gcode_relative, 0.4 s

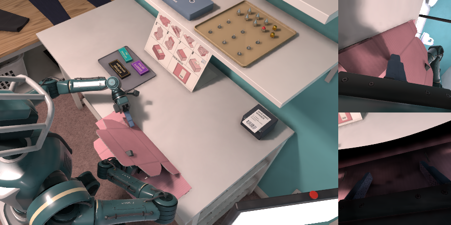R 415 -86 817, 87 1 -48, 1 -100 0, 110. L 449 60 861, -17 -88 -44, -9 -43 90, 0. Base. Camera 138 -609 1965, 36 45 -81, 79 -62 0

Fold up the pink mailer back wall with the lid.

T2 G91 G1 X14.0 Y6.1 Z1.3 A3.2 B0.1 C3.5 S0.0
